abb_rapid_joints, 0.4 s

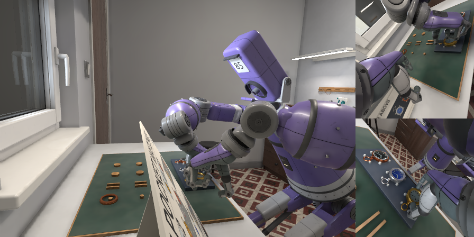R joints 138 -10 -100 57 -50 112 48, 458 85 810, 0 0 -100, -93 -37 0, 28, tips 16 18 107, 17 76 108, 7 45 63, -10 43 56. L joints 150 81 -98 115 101 -63 -5, 500 280 861, 0 1 -100, -77 64 0, 34, tips 15 -13 110, 15 -80 111, 6 -43 74, -10 -41 66. Torso joints 214. Base. Camera 675 717 1114, -21 -96 -15, -98 21 3
T_ROB_R: MoveAbsJ [137.6,-9.7,-99.8,57.3,-49.9,111.8,48.0], vmax, fine, tool0;
T_ROB_R: g_MoveTo 27.8;
T_ROB_R: Set_thumb [15.9,17.7,107.2];
T_ROB_R: Set_index [16.5,76.3,107.8];
T_ROB_R: Set_middle [6.6,44.6,63.0];
T_ROB_R: Set_ring [-10.1,43.2,56.1];
T_ROB_L: MoveAbsJ [149.7,80.8,-98.5,115.3,101.3,-62.8,-5.5], vmax, fine, tool0;
T_ROB_L: g_MoveTo 33.8;
T_ROB_L: Set_thumb [14.8,-13.1,109.8];
T_ROB_L: Set_index [15.1,-80.4,110.9];
T_ROB_L: Set_middle [6.3,-43.4,74.0];
T_ROB_L: Set_ring [-9.9,-40.6,65.6];
Set_torso [214.0];
Set_base [0.0,0.0,0.0];

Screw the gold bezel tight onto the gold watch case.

T_ROB_R: MoveAbsJ [140.4,-12.7,-102.3,58.0,-53.2,115.4,33.0], vmax, fine, tool0;
T_ROB_R: g_MoveTo 33.3;
T_ROB_R: Set_thumb [14.7,13.2,110.1];
T_ROB_R: Set_index [15.6,79.9,110.6];
T_ROB_R: Set_middle [6.6,43.6,68.5];
T_ROB_R: Set_ring [-10.1,41.2,60.1];
T_ROB_L: Set_thumb [14.7,-13.1,109.8];
T_ROB_L: Set_index [15.0,-80.3,110.9];
T_ROB_L: Set_middle [6.3,-43.4,74.2];
T_ROB_L: Set_ring [-9.9,-40.6,65.7];
Set_base [0.0,-0.1,0.0];
